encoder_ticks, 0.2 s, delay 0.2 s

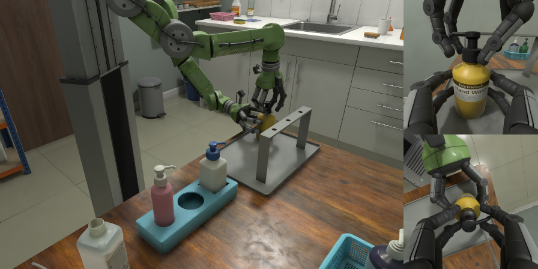R joints -31 20 15 58 150 107 133, 514 80 125, 4 10 -99, 72 69 10, 34, tips 19 -26 147, 18 25 147, -18 25 147, -18 -24 147. L joints 0 -8 17 30 -54 61 97, 506 80 63, 88 -47 -8, -47 -88 1, 58, tips 18 38 146, 18 -37 146, -18 -37 146, -18 38 146. Torso joints 833. Base. Camera 555 -919 558, -25 84 -48, 96 27 -2
1698,2279,2216,2709,3753,3262,3561,34,19,-26,147,18,25,147,-18,25,147,-18,-24,147,2050,1953,2247,2392,1438,2739,3149,58,18,38,146,18,-37,146,-18,-37,146,-18,38,146,833,0,0,2048

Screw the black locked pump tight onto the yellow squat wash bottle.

1700,2278,2215,2707,3753,3265,3556,36,19,-26,147,18,26,147,-18,26,147,-18,-26,147,2051,1960,2241,2389,1438,2746,3144,44,18,3,135,18,11,126,-18,10,127,-18,-10,127,833,0,0,2048
